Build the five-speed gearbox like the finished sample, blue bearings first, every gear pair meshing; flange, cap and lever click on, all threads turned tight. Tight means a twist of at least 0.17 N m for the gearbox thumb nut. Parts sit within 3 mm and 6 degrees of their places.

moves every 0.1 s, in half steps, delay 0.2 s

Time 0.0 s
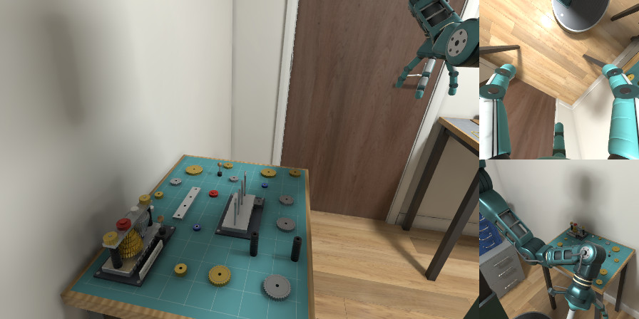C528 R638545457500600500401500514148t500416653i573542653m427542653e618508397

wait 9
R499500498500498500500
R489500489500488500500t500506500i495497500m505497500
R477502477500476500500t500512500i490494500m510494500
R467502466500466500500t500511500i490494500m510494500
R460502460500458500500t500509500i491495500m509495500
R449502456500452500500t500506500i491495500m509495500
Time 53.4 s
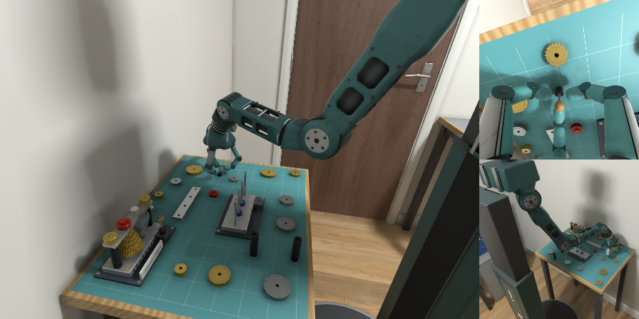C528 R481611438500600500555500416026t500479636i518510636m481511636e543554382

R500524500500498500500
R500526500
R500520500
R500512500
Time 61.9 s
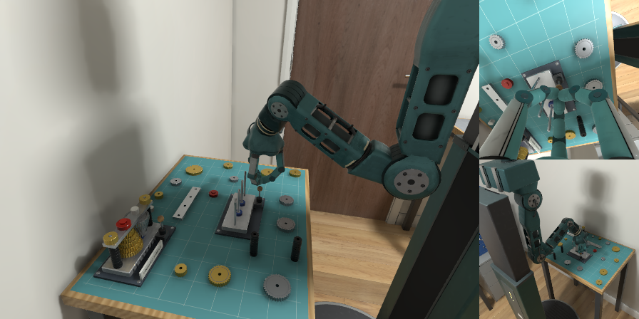C528 R511594396500600500548500412000t500492649i506504643m494504643e576562358

Rt500504499i498499503m502499503
Rt500501500i500500504m500500504
Rt500500501i501500503m499500503
Ri500500502m500500502
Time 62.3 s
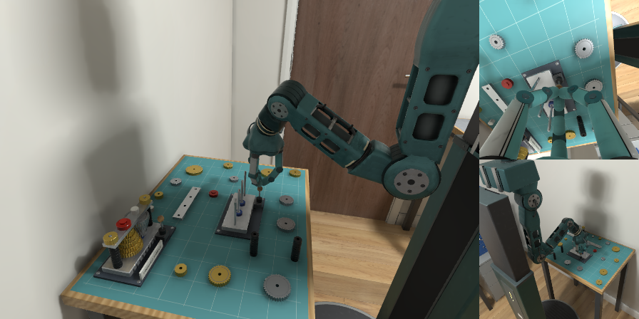C528 R511594396500600500548500412000t500492652i507504649m493504650e576562358

hold
R500504500
R502510499
R502514499
R500514500
R500514500
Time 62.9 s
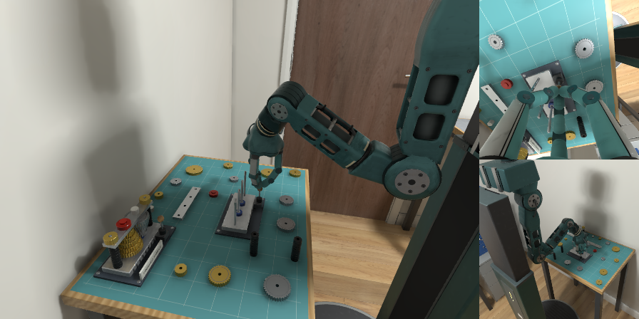C528 R511595396500600500548500412002t500491653i508504652m492505652e577562358

R502518499t500502499
R502522499m501499500
R502526499t500502500i499499501m502499501
R502526499t500503500i498499501
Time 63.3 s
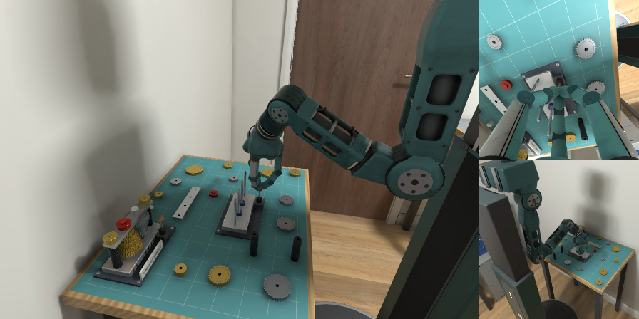C528 R511596396499600500548501412001t500491652i508504652m492504652e577562358

R502524499m503498501
R502516499
R502508499
R502498499
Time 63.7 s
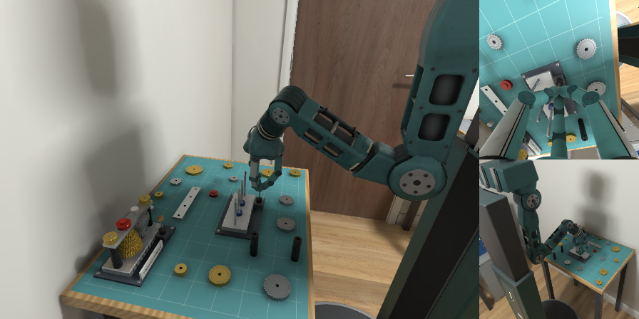C528 R511596396498600501548502412001t500492653i508504653m492504653e577561358

R502490499t500500499i499500498m500500498
R502490499t500501498i499499497m499500497
Rt500500498i499500498
Rt500501499m500500499
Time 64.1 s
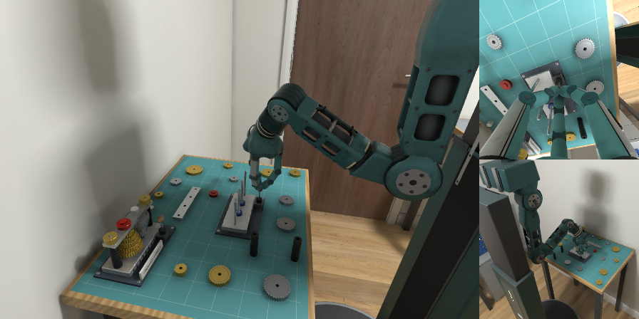C528 R511595396500600500548500412000t500492653i507504653m493504654e577562358

Ri500500501
Rt500488501i504503494m496502494
R498504501t500475494i510506484m491505484
R498508501t500478488m491505486
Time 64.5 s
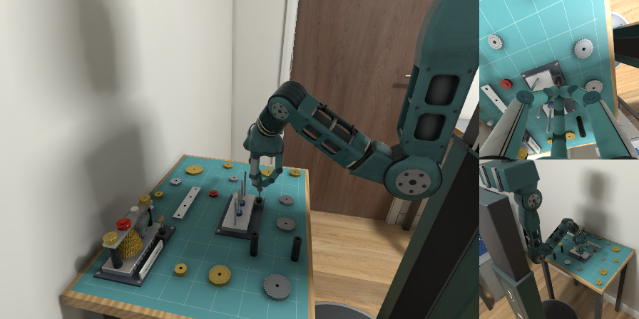C528 R511594396499600500548500412002t500491652i508504652m492505652e577562358

R498518501t500487485
R500528500t500498490
R500536500t500504495
R500536500t500505498
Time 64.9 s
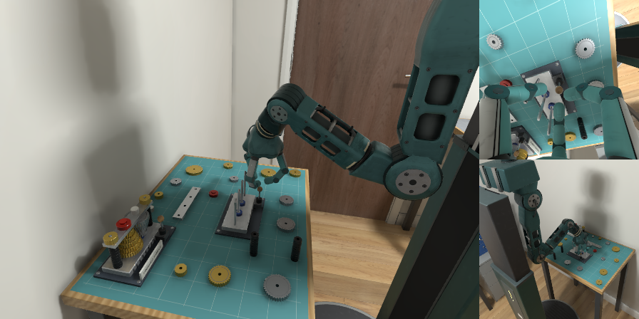C528 R511596396499600500548500412029t500469641i516509637m484509637e577562358

R500522500500500500500t500507499
Rt500506500
R500500500t500503499i498499499m501499499
Rt500506497i492495495m508495495
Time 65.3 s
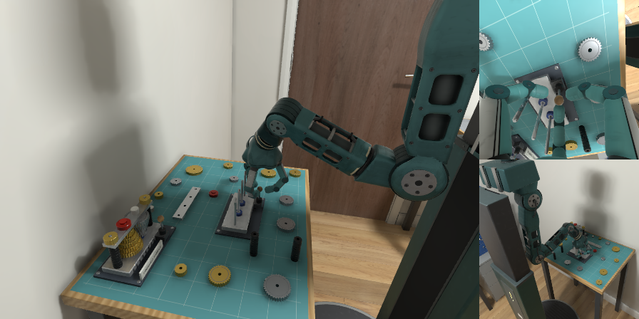C528 R511603396500600500548500412028t500474636i518510636m483510637e579561357

Rt500504500i498499500m502499500
Rt500504501i497498501m503498501
Rt500503502i499499503m498501502
Rt500504501i497498501
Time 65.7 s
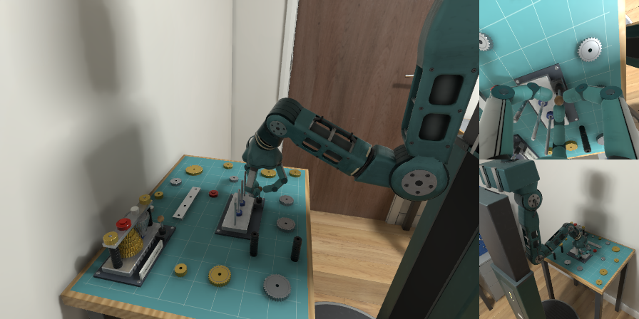C528 R511603396500600500548500412017t500480635i513508634m487507634e579561357

Rt500504500i496498500
Rt500505500i500500501
Rt500505500i501500500
Rt500500499i498499498m502499499
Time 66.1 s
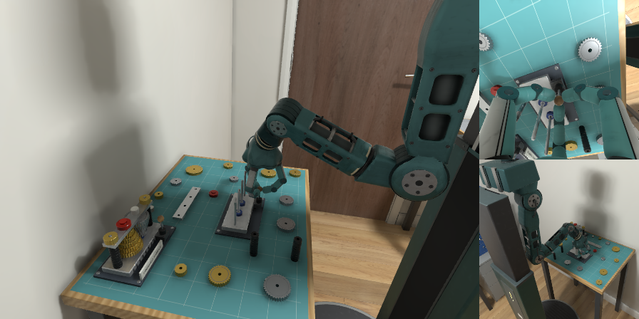C528 R511603396500600500548500412015t500484637i512507636m486508636e579561357

Ri497498498
R500498500
R500496500t500501500i497498499
R500494500t500502500
hold
R498496501t500501499
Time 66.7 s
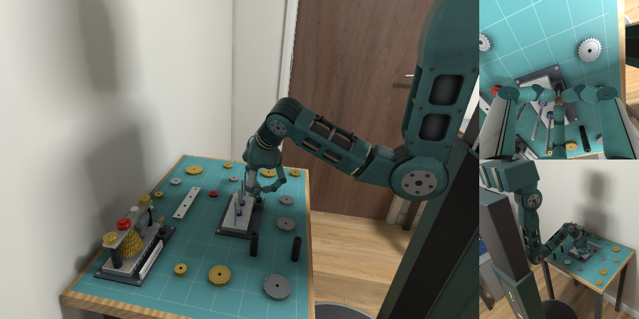C528 R511602396500600500548500412013t500485636i512507637m487508636e579561357

hold
hold
hold
Ri499499499
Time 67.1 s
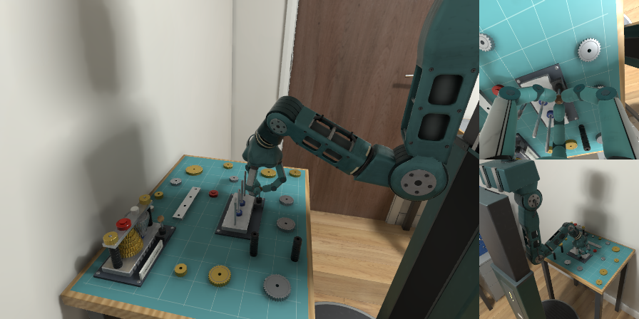C528 R511602396500600500548500412012t500486636i511507637m487508635e579561357

R500498500i499500500
R500496500t500499500i501501500m499501500
R500492500t500498500i502501500m498501500
R498474501500502500500t500497500m497502500
R496454506500504500500t500495500i506503499m495503500
R483440533500506500500t500490501i510506500m491505501
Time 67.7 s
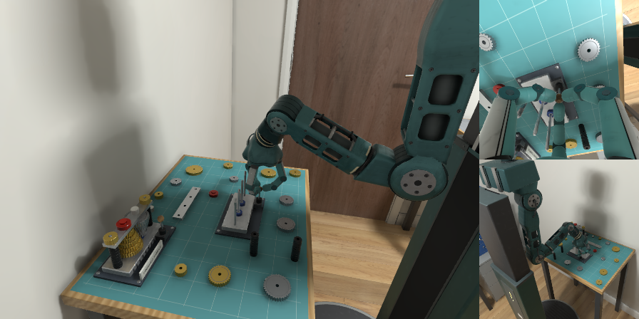C528 R511601396500600500548500412014t500485636i512507637m486508635e578561357

R469442560499508498500t500490501i510506500m492505501
R456470583499510498500t500493500i507504500m495503501
R452502593499510498500
R454532593502510499500
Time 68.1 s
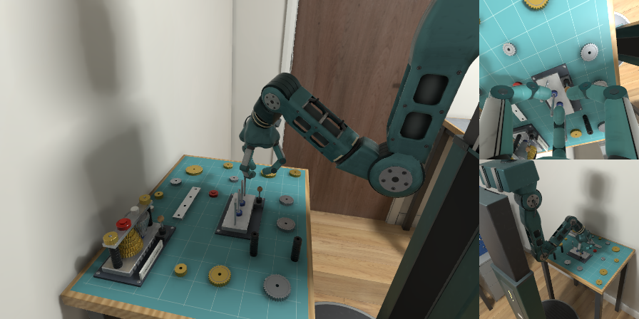C528 R508591401499600500545500411029t500478637i519511637m480512636e568562361

R455552585503510501500t500499500
R462570572503510501500
R470580558501510502500
R481574534501508502500
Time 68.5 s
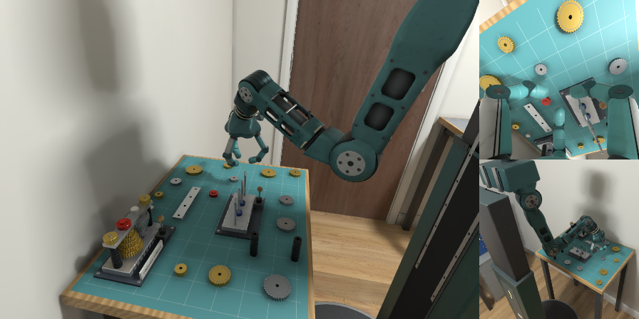C528 R497595422500600499537499407038t500473636i524514637m477513636e555560371

R493560514
R499534503503502501500
R501512497
hold
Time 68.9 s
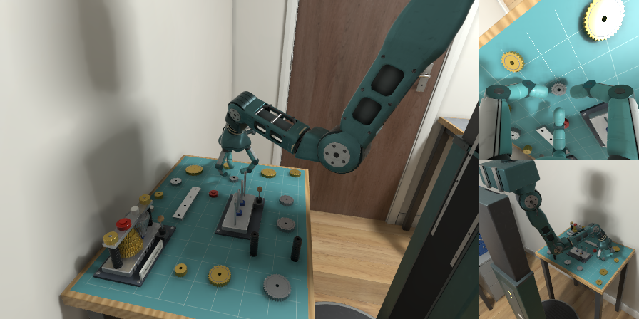C528 R493609431500600499532499405038t500472636i524514637m477513636e551558375

hold
R498510501
R500520500
R500522500
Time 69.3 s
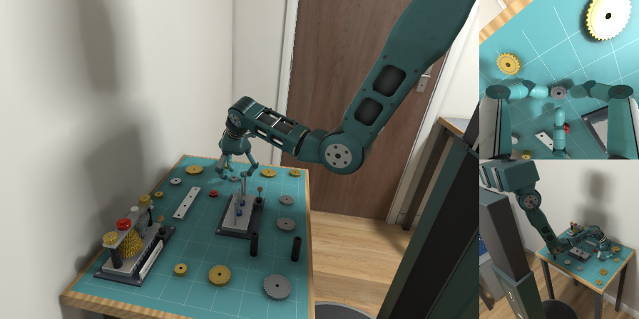C528 R493611431500600500532500405038t500472636i524514637m477513636e551559374

R500518500
R500512500
R500508500
R500506500
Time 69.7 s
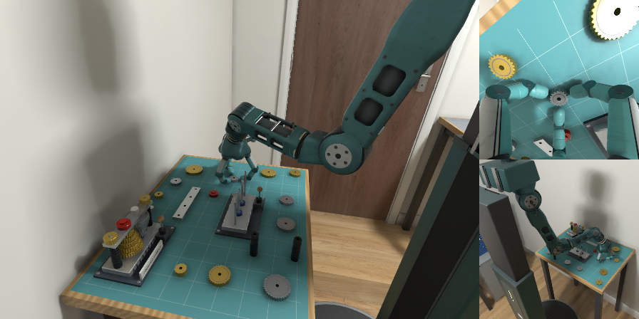C528 R493615431500600500532500405038t500472636i524514637m477513636e551559374

hold
hold
Rt500505500i496498500m504498500
hold
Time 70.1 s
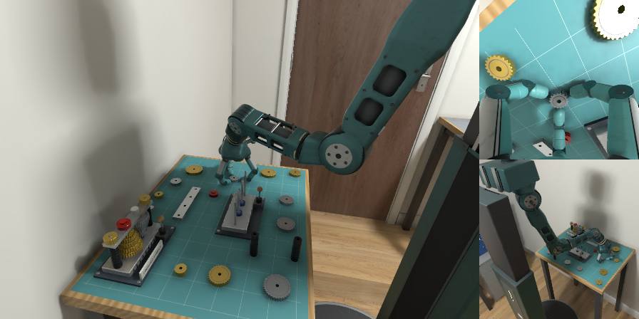C528 R493616431500600500532500405038t500472636i524514636m477513636e552559374

Rt500505500i496498500m504498500
Rt500503500i496498500m504498500
Rt500503500i496498500m504498500
Ri496498500m504498500
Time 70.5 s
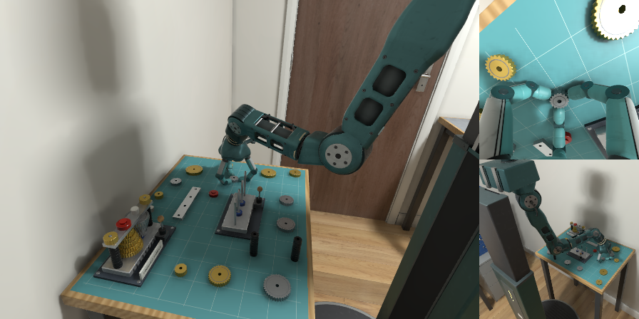C528 R493616431500600500532500405029t500478636i520512636m480511636e552559374

Rt500503500i500500501m500500501
Rt500501499i496498498m504498498
Rt500505496i492495494m508495494
Rt500507494i488493491m512493491
Rt500507495i489494492m511494492
Ri490494493m511494493
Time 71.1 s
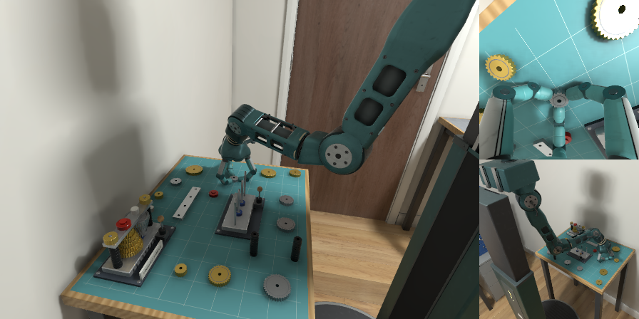C528 R493616431500600500532500405024t500480636i517510636m483510636e552559374

Rt500506497i490494494
hold
hold
R499478498
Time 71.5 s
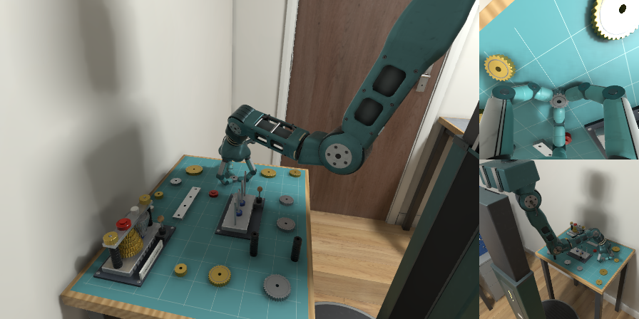C528 R493616431500600500532500405023t500480635i517510635m483510635e552559374

R501454493
R502430480500502500500
R506418461
R509418444
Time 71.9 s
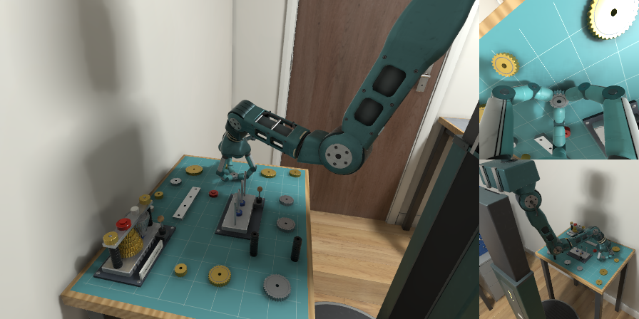C528 R493612430500600500532500405023t500480635i517510635m483510635e552559374

R512426430499502498500
R514438419499504498500
R514454412
R515476405
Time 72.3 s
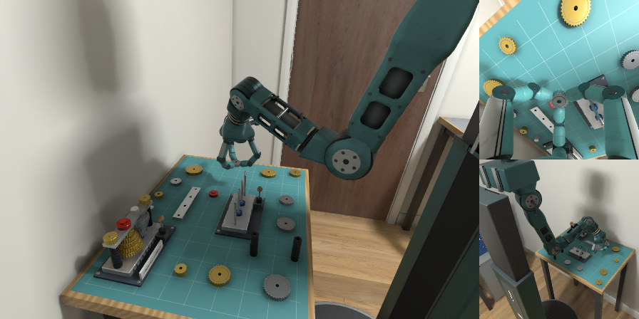C528 R495595419500600501530501405023t500480635i517510635m483510635e554560370

R515496405497502499500
R513508426
R508512451500502500500
R505510476
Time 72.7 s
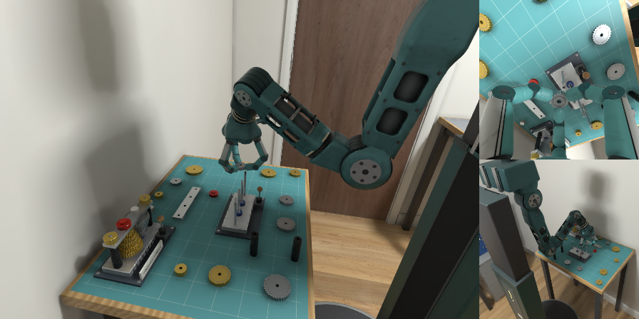C528 R498589400500600501529501404023t500480635i517510635m483510635e559561364

R501504493
R500500500497500499500
hold
hold
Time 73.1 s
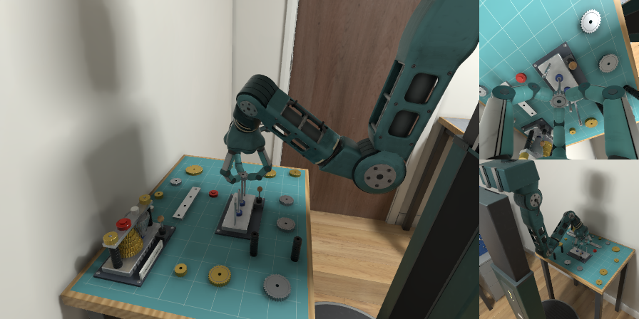C528 R499591393500600501528501404023t500480635i517510635m483510635e562562362

R499504498
R499510498
R500512500
R500512500
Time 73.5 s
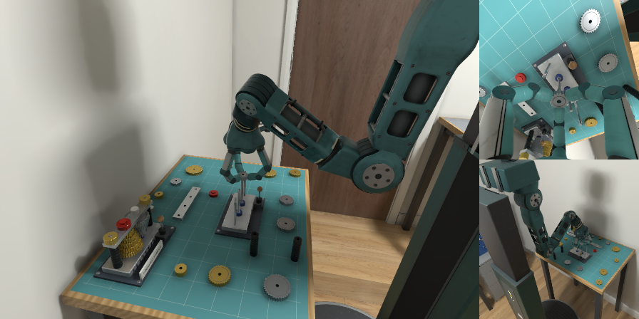C528 R499591393500600500528500404023t500480635i517510635m483510635e562561362

R500512500
R500514500
R500524500
R500538500
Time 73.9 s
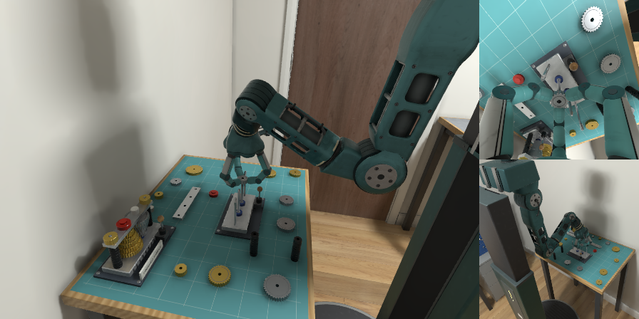C528 R499593393500600500528500404023t500480635i517510635m483510635e563562362

R500548500
R500552500
R500546500
R500538500
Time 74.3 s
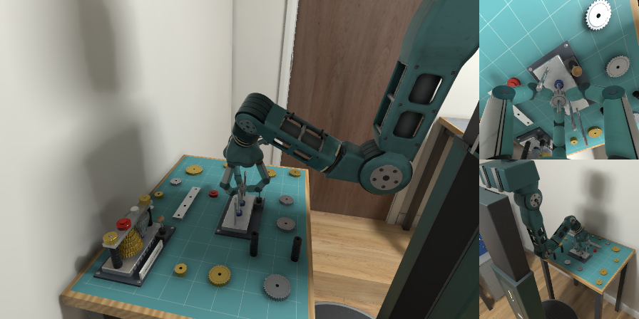C528 R499601393500600500528500404023t500480635i517510635m483510635e565562362

R500522500
hold
hold
hold
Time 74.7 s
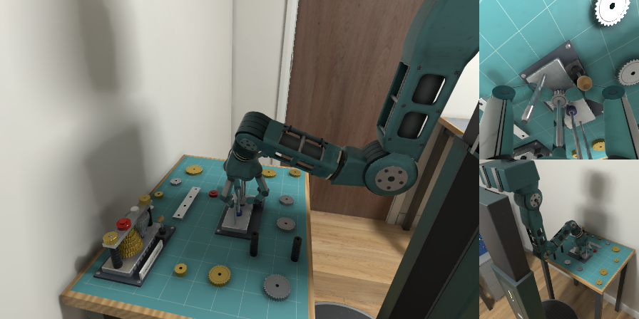C528 R499609393500600500528500404023t500480635i517510635m483510635e567562361

Rt500503498i495497497m505497497
R500498500t500500501i499500500m501500500
R500496500t500499500i501500500m499500500
R500492500t500498500i501501500m499501500
R500476500t500498499i502501499m498501499
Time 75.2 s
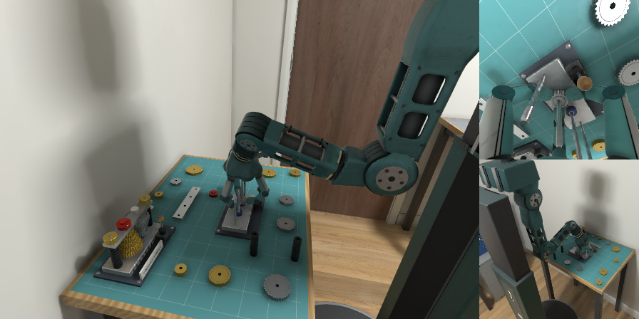C528 R499609393500600500528500404024t500479636i518510636m483510636e567562361

R500452500t500497499i502501499m498501499
R498424501500498500500t500492500i507504500m492505500
R494408507500494500500t500488505i512507507m488507507
R478416526500490500500t500486511i515508513m485509513
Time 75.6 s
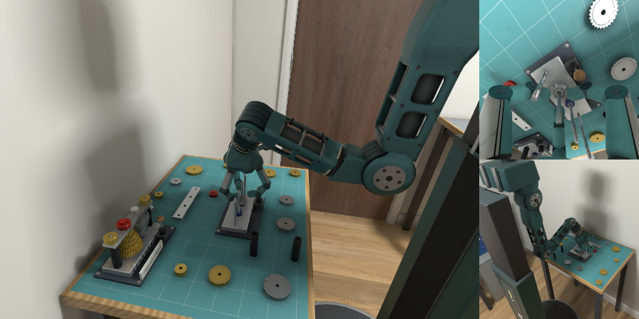C528 R499602393500600500528500404030t500476635i520511635m481511635e566562361

R460436551499488498500t500489512
R445468570499488498500
R436498580500490500500t500498503i502501502
R436522580501488502500
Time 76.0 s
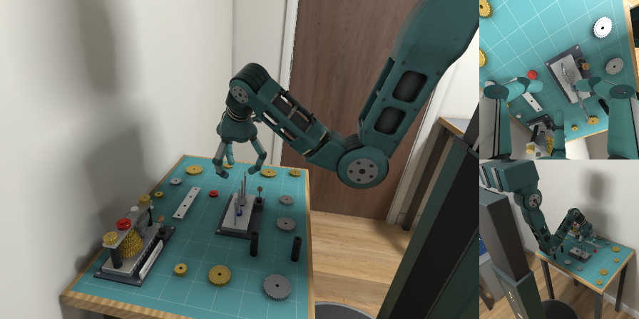C528 R493585400500600500535500406064t500461647i535520647m465520647e556561365

R438534580503488501500
R439540577503488501500t500498500
R439542577501490502500
R439542577501490502500t500499500
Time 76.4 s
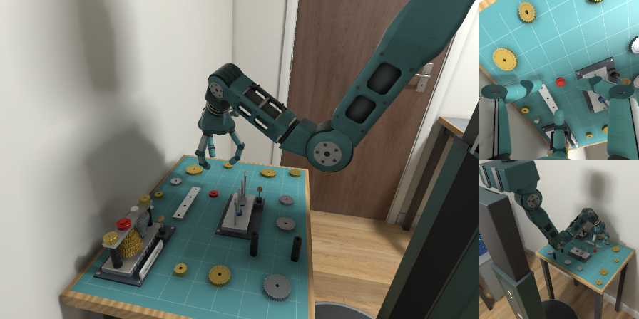C528 R479590418501600500543500410066t500460648i536521648m464521648e543557373

R438542575501488502500
R438542575501488502500
R443544571501490502500
R460544549503492501500
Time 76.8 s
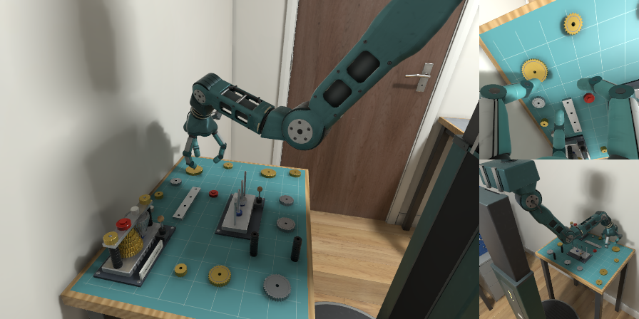C528 R466599434501600499551499414066t500459648i536521648m464521648e532550383

R479542524503494503500
R492528508
hold
R501502497500500500500
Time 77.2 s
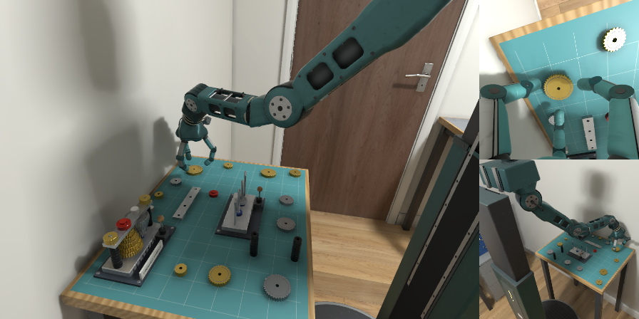C528 R459608443501600500555500417066t500459648i536521648m464521648e523541392

R501502497
hold
hold
hold
